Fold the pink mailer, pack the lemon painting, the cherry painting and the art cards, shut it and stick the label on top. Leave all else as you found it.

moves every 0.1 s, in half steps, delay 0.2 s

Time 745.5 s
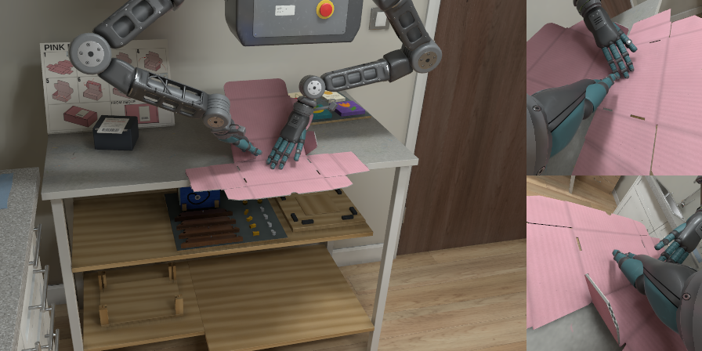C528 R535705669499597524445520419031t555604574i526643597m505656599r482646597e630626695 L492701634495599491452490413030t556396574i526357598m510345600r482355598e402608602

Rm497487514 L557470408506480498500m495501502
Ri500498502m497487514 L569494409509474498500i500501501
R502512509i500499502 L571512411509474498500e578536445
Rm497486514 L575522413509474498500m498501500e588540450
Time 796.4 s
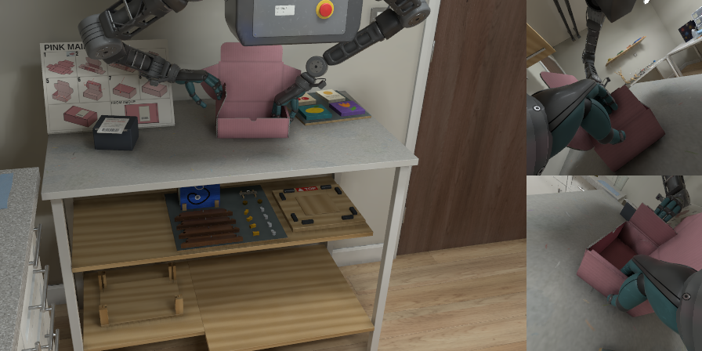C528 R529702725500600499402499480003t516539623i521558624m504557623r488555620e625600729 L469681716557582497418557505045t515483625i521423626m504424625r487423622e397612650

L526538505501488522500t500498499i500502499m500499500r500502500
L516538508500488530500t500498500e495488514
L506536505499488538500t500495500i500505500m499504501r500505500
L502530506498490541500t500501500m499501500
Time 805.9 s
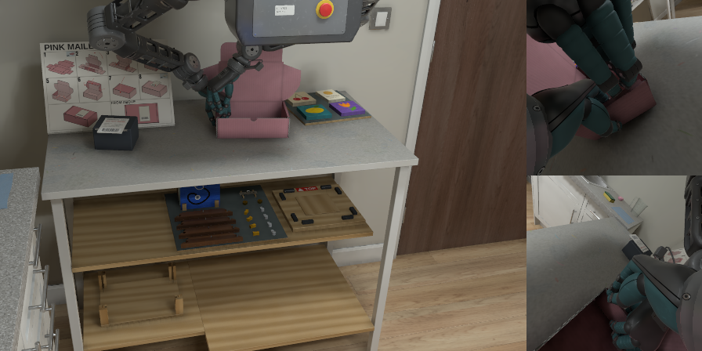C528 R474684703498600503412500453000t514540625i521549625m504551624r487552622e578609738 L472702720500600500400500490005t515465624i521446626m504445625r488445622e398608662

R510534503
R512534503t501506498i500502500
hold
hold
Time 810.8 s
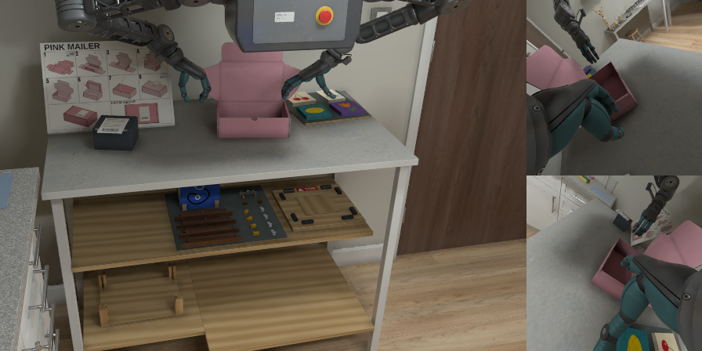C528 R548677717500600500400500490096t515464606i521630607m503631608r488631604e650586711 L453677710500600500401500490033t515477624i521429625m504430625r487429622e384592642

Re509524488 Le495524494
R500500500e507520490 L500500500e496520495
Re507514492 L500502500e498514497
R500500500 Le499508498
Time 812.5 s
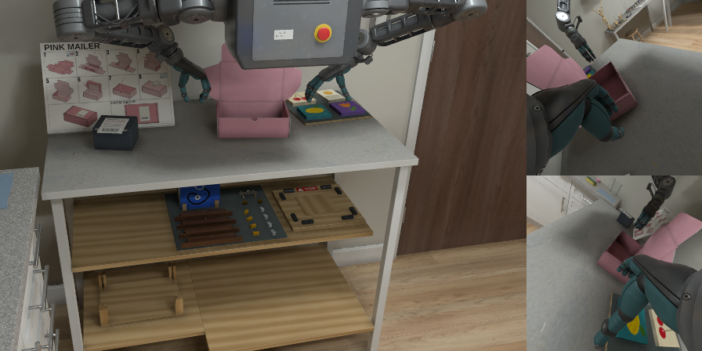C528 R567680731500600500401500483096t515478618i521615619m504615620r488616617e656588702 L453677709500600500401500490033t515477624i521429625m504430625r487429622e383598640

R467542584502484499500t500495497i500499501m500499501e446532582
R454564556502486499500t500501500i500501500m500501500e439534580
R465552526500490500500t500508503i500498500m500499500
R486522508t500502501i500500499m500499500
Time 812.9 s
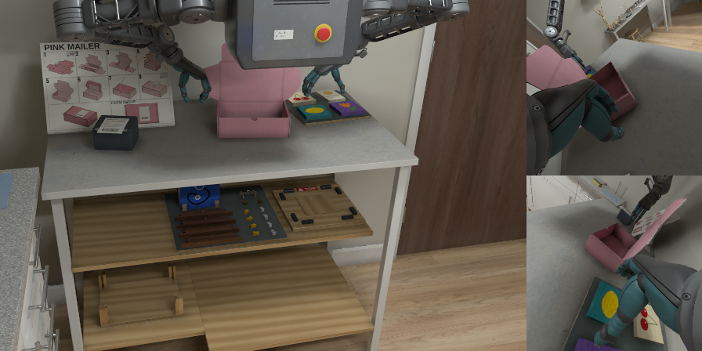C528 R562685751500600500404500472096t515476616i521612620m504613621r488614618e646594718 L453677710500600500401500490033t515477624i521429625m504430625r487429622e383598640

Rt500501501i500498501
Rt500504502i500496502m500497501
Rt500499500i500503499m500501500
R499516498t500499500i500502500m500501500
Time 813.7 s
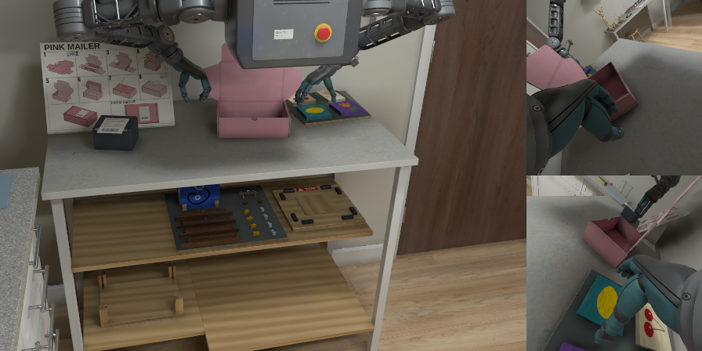C528 R558695753500600500405500468096t515481619i521613620m504613621r488614618e641598722 L453677710500600500401500490033t515477624i521429625m504430625r487429622e383598640

R501518502502500499500
hold
R500500500
Rt500511505i500489505m500488504r500488504
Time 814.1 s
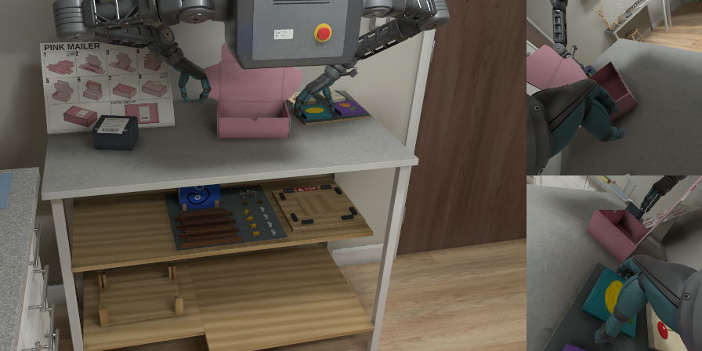C528 R558701753500600500405500467096t515481619i521613620m504613621r488614618e640601723 L453677710500600500401500490033t515477624i521429625m504430625r487429622e383598640

Ri500488505
Rt500510504i500488504m500489503r500489503
Rt500507502i500503499m500489501r500487501
Rt500499499i500495501m500498500r500493500
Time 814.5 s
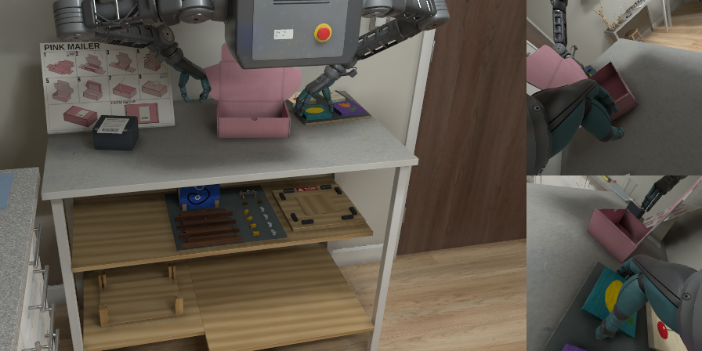C528 R558701753500600500405500467096t515489623i521604624m504603625r488603621e640601723 L453677710500600500401500490033t515477624i521429625m504430625r487429622e383598640

Rt500508501i500490502m500498500r500499500
Rt499518503i500484504m500497501r500499500
Rm500495501r500496501
R500492500i499487502m500493501
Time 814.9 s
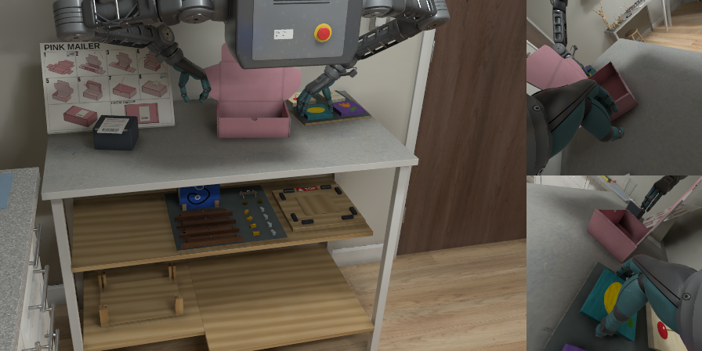C528 R558701753500600500405500467096t516489623i521599625m504600625r488599621e640601722 L453677710500600500401500490033t515477624i521429625m504430625r487429622e383598640

R500478500t501521504i499482500m500488499
R500454500m500490499
R500430500t501522504i500486500m500493499
R500434500
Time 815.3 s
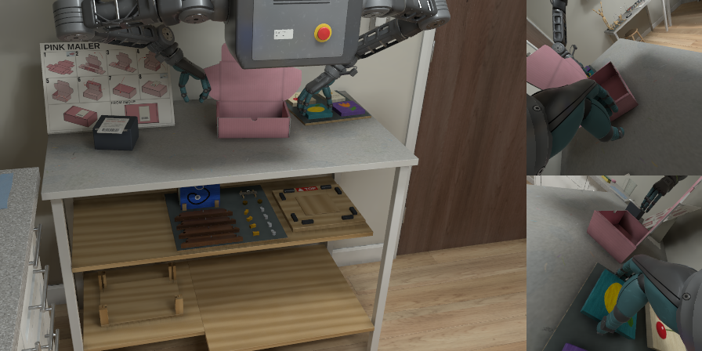C528 R558699753500600500406500467089t515491624i521595626m504595625r488596622e641599722 L453677710500600500401500490033t515477624i521429625m504430625r487429622e383598640

R500462500
Rt500519503m500494500r500498500e501490502
hold
hold
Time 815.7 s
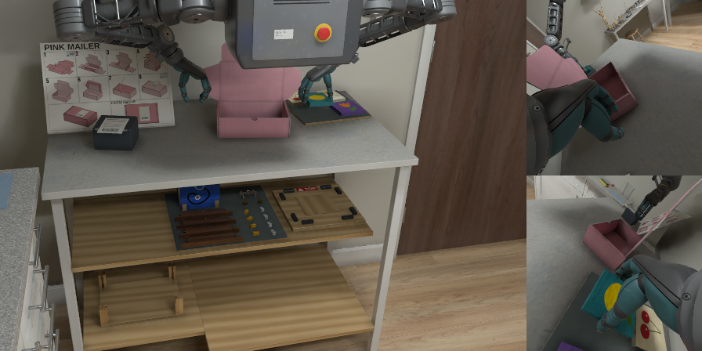C528 R558688753500600501406500467085t516494625i521594625m504595625r488595622e644595720 L453677710500600500401500490033t515477624i521429625m504430625r487429622e383598640

Ri500487501r500497500
R503496498
R525474484
R545454464500502500500
R540458433500506500500
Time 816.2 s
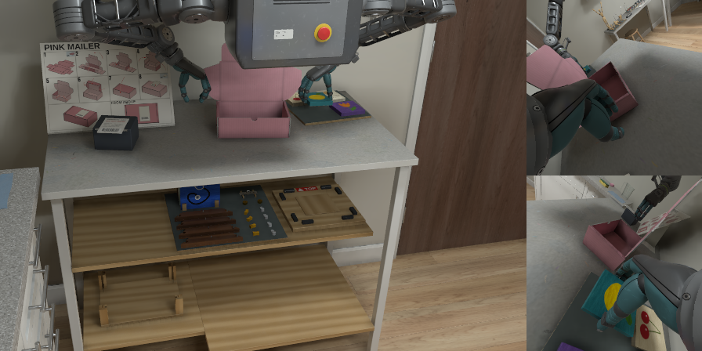C528 R559688752500600500406500467084t516495625i521594625m504594625r488594622e645594718 L453677710500600500401500490033t515477624i521429625m504430625r487429622e383598640

R516476407498510501500
R487490395498510501500
R467492405500512500500
R435494436500512500500
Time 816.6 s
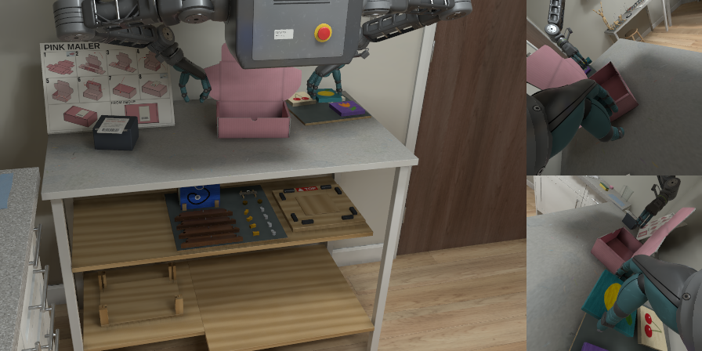C528 R565681738500600500404500472084t516495625i521593625m504594625r488594622e654589705 L453677710500600500401500490033t515477624i521429625m504430625r487429622e383598640

R409496465498512501500t500516503r500497500
R392496485498512501500e450530577
R390498489500514500500
R391496491500514500500
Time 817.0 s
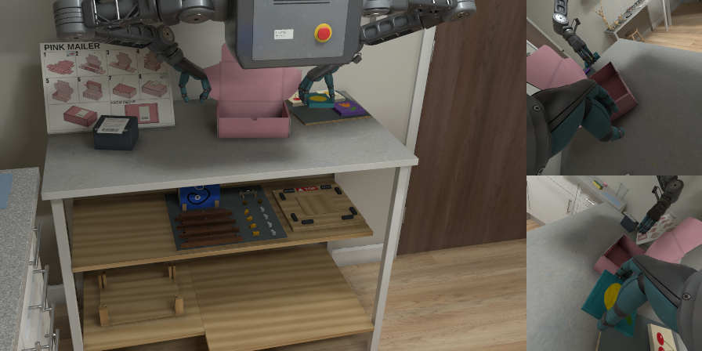C528 R551680726500600500402500480084t516494625i521593626m504594625r488593622e650592712 L453677710500600500401500490033t515477624i521429625m504430625r487429622e383598640

R391498491500512500500
R391498491500510500500
R390498489
R393502490
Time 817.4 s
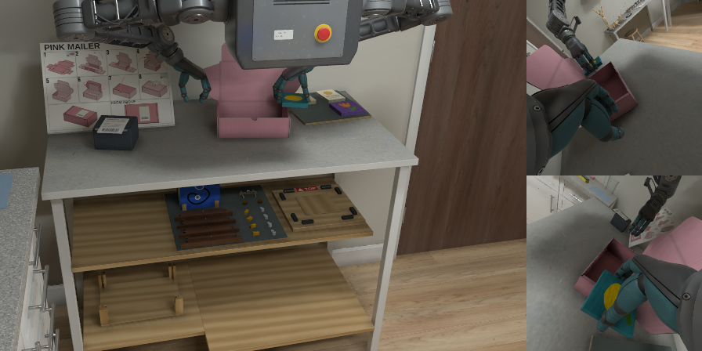C528 R529679724500600500401500488085t516493625i521593626m504593625r488593622e635601727 L453677710500600500401500490033t515477624i521429625m504430625r487429622e383598640

R397512492e404540548
R415540493e414544531
R439570495e432548513
R469590495e458550496
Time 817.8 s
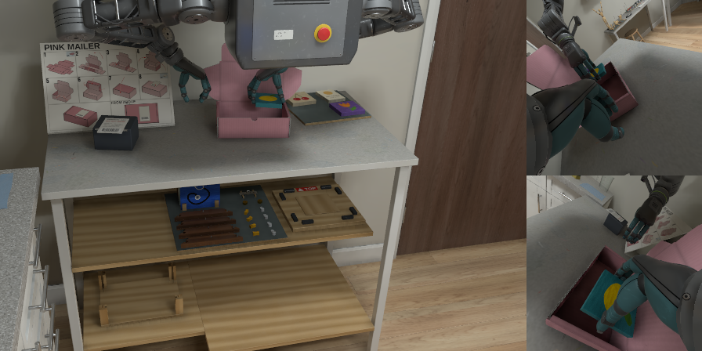C528 R508681722500600500401500490085t516493625i521593626m504593625r488593622e616609737 L453677710500600500401500490033t515477624i521429625m504430625r487429622e383598640

R490592500e474544489
R501578502e486536488
R503556500t500512502i499491500m500497500e492526489
R503530500t500504501i500497500m500499500r500499500e495514494
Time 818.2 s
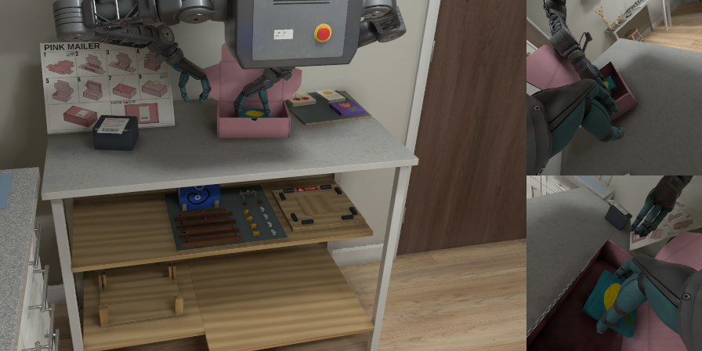C528 R502698721500600499401500490085t516493625i521593626m504593625r488593622e610618736 L453677710500600500401500490033t515477624i521429625m504430625r487429622e383598640

Rt500499500i500501500m500501500r500501500e499504498
R503506500502500499500t500498499i500504500m500504500r500504500
R503504500t500497499i500505500m500506500r500505500
Rt499487493i500518495m500519497r500515497
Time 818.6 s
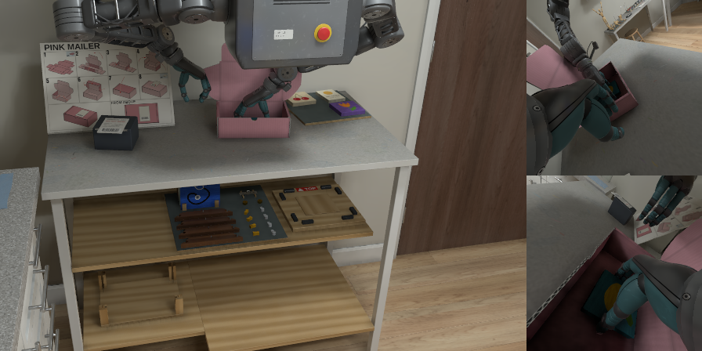C528 R502703721500600500401500490089t516490624i521594625m504594625r488594622e609620735 L453677710500600500401500490033t515477624i521429625m504430625r487429622e383598640

Rt499487492i500514496m500522496r500515497
Rt499491495m500521496
Rt500502501m500508498r500505499
Rt498506503m500497501
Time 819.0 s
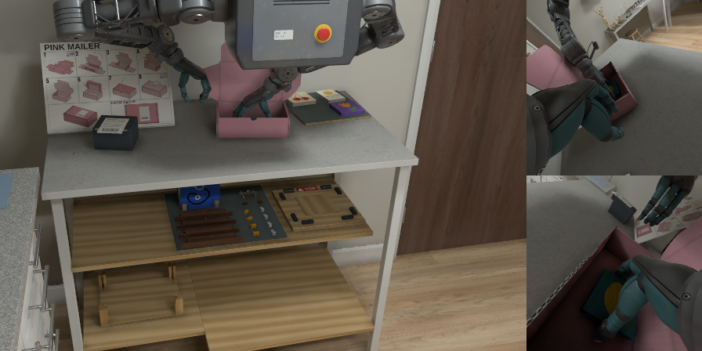C528 R502703721500600500401500490096t515478617i521610622m504613622r487609619e609620735 L453677710500600500401500490033t515477624i521429625m504430625r487429622e383598640

Rt500505503m500494502
Rt501502501m500495502
Rm500497501
hold
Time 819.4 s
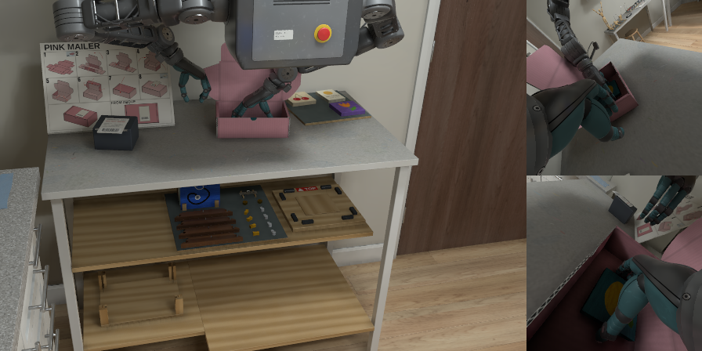C528 R502703721500600500401500490096t514483620i521611621m504613622r487612619e609620735 L453677710500600500401500490033t515477624i521429625m504430625r487429622e383598640

Rm500499500
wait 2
R500456500t499498499i500502499m500502499r500502499
R502412499
R514386502m500502499
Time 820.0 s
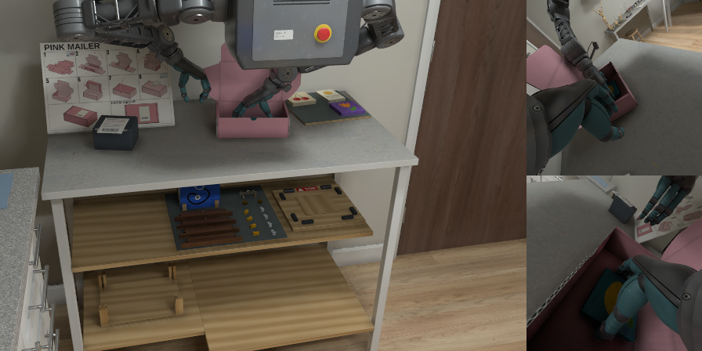C528 R502701721501600500401501490096t516483620i521611621m504612623r487612619e609619735 L453677709500600500401500490033t515477624i521429625m504430625r487429622e383598640

R534398502
R566428506
R593460508498498501500e589442469
R612486510498494501500
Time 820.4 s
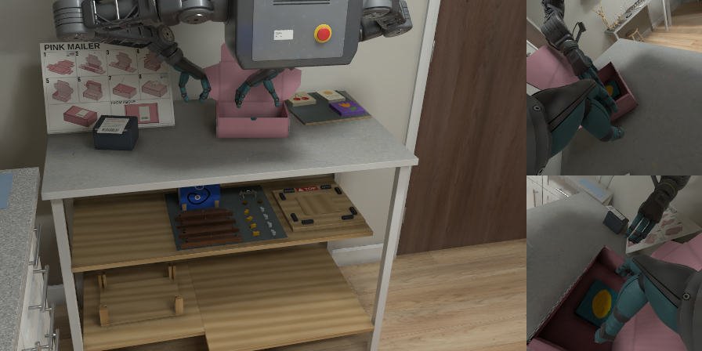C528 R509681722500600501401500490096t515481619i521613620m504614622r487614618e619609736 L453677710500600500401500490033t515477624i521429625m504430625r487429622e383598640

R613494511500492500500
R614500510499490498500
R613500508499490498500
R614500510499490498500
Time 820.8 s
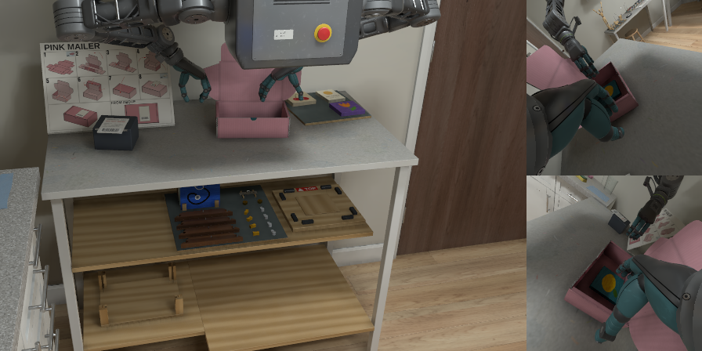C528 R531679724500600501401500485096t515481619i521613620m504614622r487614618e639598725 L453677710500600500401500490033t515477624i521429625m504430625r487429622e383598640

R613500511500490500500
R611500520500490500500
R604502533500492500500
R580502561500490500500
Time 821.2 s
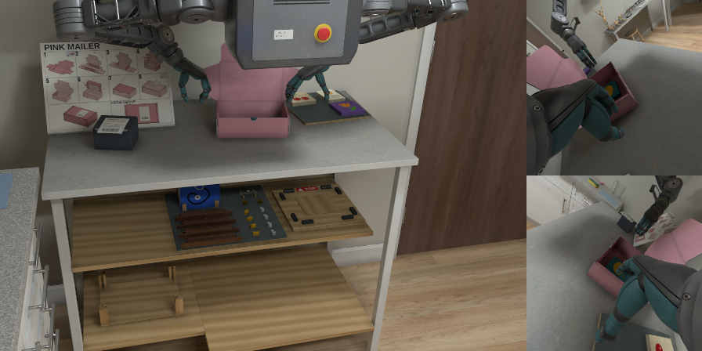C528 R554679727500600501402500478096t515481619i521613620m504614622r487614618e653590708 L453677709500600500401500490033t515477624i521429625m504430625r487429622e383598640

R551502589500490500500
R519500610500490500500
R500502614499490498500e462512566
R490502614499490498500e450510577
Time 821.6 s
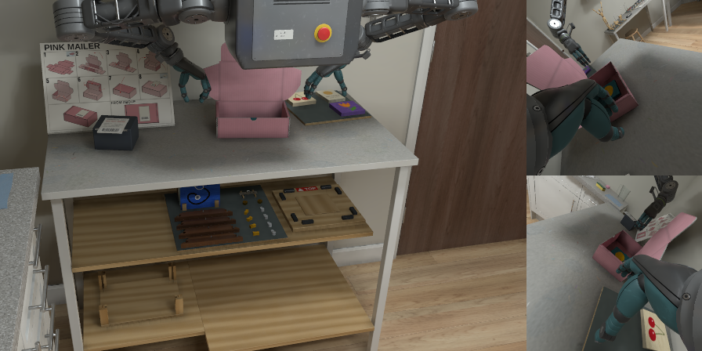C528 R566679743499600500404500472096t515481619i521613620m504614622r487614618e653589708 L453677710500600500401500490033t515477624i521429625m504430625r487429622e383598640

R488502616502490499500e448514571
R488502616502492499500e444518566
R486504612500492500500e437518566
R472504607500492500500
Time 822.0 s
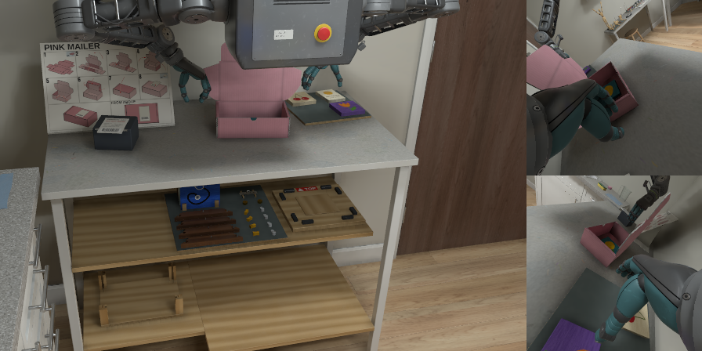C528 R564680766500600500406500466096t515481619i521613620m504614622r487614618e643592722 L453677709500600500401500490033t515477624i521429625m504430625r487429622e383598640

R456508595502490499500
R426514565502490499500
R411516534502492499500
R433512510
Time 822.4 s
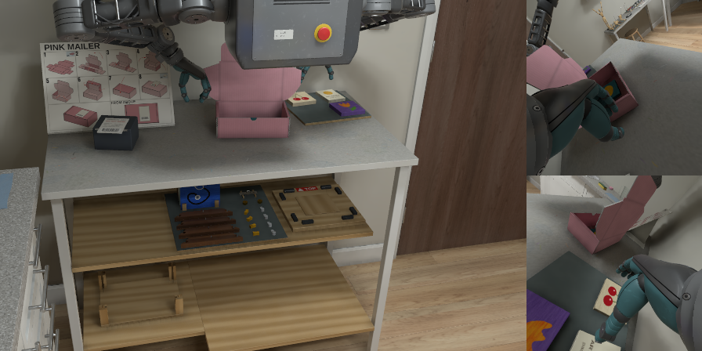C528 R554681784500600500408500460096t515481619i521613620m504614622r487614618e627597735 L453677710500600500401500490033t515477624i521429625m504430625r487429622e383598640

R474504502502498499500
R500500500
hold
hold
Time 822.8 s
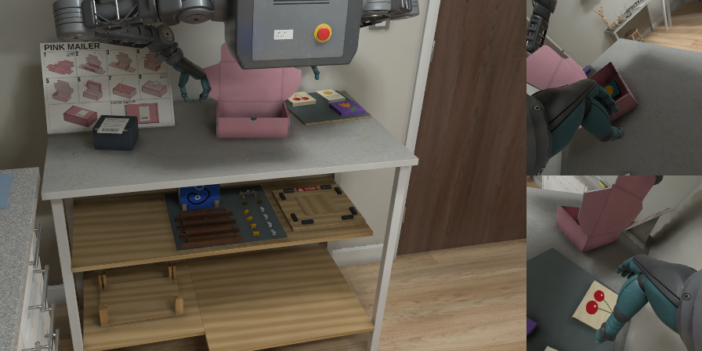C528 R546683785500600500409500458096t515481619i521613620m504614622r487614618e621599738 L453677710500600500401500490033t515477624i521429625m504430625r487429622e383598640

R500532500e490510503
R498562501e478524504
R499578498e472534503
R500568500e476534501
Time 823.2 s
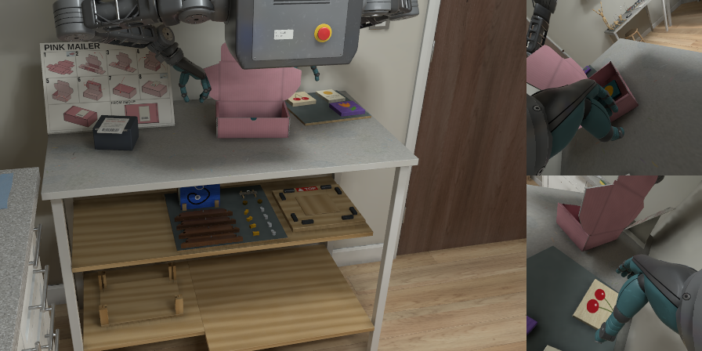C528 R546689786500600500409500458096t515481619i521613620m504614622r487614618e619601739 L453677710500600500401500490033t515477624i521429625m504430625r487429622e383598640

R501554502e480528500
R500540500e484522499
R500522500e492512499
Re497504500
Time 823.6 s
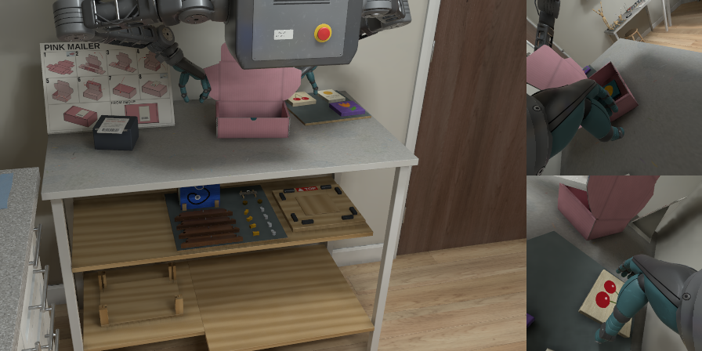C528 R546700785500600500409500458096t515481619i521613620m504614622r487614618e614607739 L453677709500600500401500490033t515477624i521429625m504430625r487429622e383598640

hold
Rt500504502i500494503m500493503r500493504
Rt500512505i500487505m500487504r500487504
Rm500488503r500487503
Rt500510503i500490502m500489501r500488501
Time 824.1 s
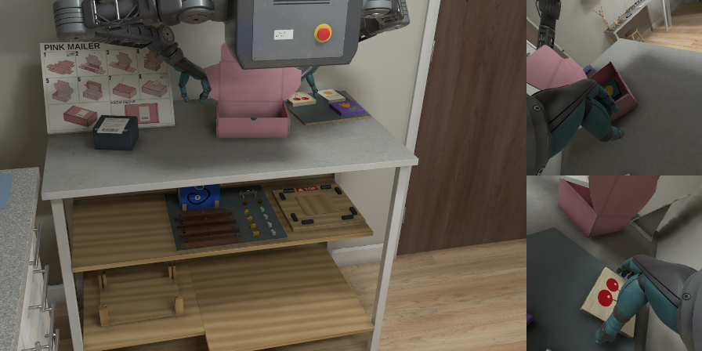C528 R546701785500600500409500458096t515483620i521610622m504610623r487611620e614608739 L453677710500600500401500490033t515477624i521429625m504430625r487429622e383598640

Rt500498499i500496501m500499500r500497500
Rt500506501i500494501m500499500r500499500
Rt500516503i500491502m500499501r500499500
Rt500522504i500489502m500495501
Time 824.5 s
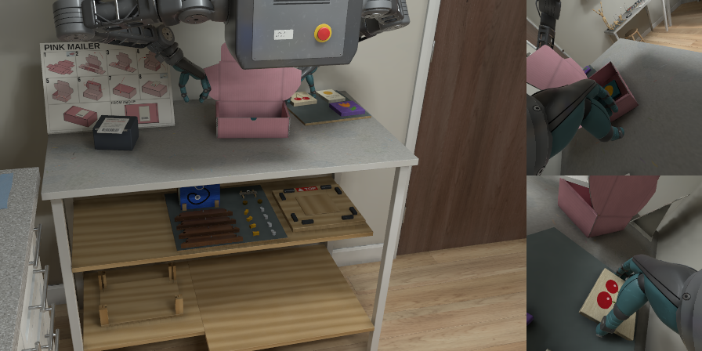C528 R546701785500600500409500458096t515488623i521600625m504601625r487600622e614607739 L453677710500600500401500490033t515477624i521429625m504430625r487429622e383598640

R500498500t500519503r500498500
R500486500t500523504i500483501m500490500r500497501
R499468498r500496501
R500440500
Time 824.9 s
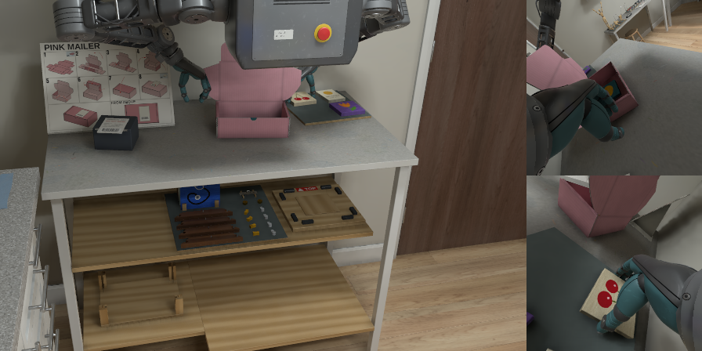C528 R546701785500600500409500458091t515493624i521599625m504600626r487600621e614607739 L453677710500600500401500490033t515477624i521429625m504430625r487429622e383598640

R500426500r500498500
R500446500
R499476498
R499498498e498490504
